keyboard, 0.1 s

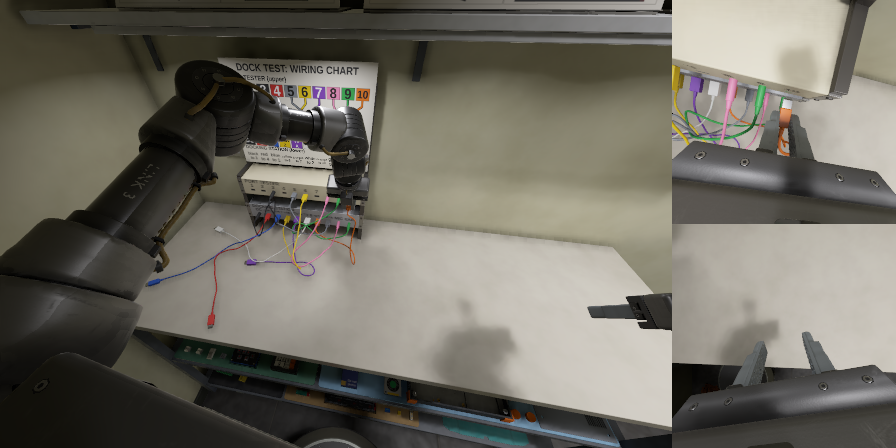R 504 412 207, -2 90 43, 100 -1 6, 50. L 39 462 576, 6 93 37, 99 0 -16, 14. Base. Camera 656, 0 69 73, 100 0 0

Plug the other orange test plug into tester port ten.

L> d1 w5 x14
